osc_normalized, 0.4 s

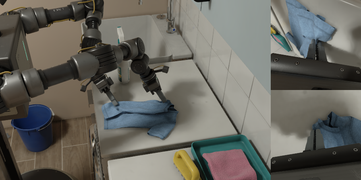R 699 -32 39, 46 -21 -86, -9 -98 19, 3. L 479 -8 36, 44 -50 -75, 9 85 -51, 4. Base. Camera 389 -1177 995, 12 79 -61, 98 -18 -3

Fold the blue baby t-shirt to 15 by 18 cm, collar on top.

[-0.010, 0.160, -0.049, 0.081, -0.013, 0.023, 0.97, -0.010, 0.141, -0.048, 0.157, -0.005, 0.023, 0.95, 0.000, 0.000, 0.000]
